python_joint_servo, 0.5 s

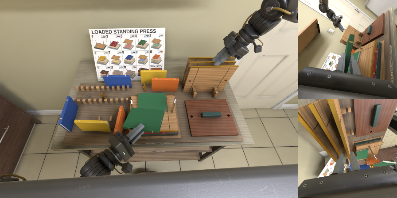R joints 98 43 -111 68 -62 36 33, 615 -344 256, 1 47 -88, -100 2 0, 19. L joints 12 35 -91 129 44 -13 -67, 331 13 191, 69 -72 -4, -25 -18 -95, 14. Torso joints 859. Base. Camera 120 -4 722, 55 -3 -84, -6 -100 0
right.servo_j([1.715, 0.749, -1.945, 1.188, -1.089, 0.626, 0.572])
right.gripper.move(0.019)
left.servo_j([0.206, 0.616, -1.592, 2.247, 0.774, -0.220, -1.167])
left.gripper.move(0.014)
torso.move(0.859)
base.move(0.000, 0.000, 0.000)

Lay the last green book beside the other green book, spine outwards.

right.servo_j([1.716, 0.749, -1.944, 1.189, -1.090, 0.625, 0.574])
left.servo_j([0.031, 0.282, -1.536, 1.811, 1.004, -0.020, -1.502])
left.gripper.move(0.007)
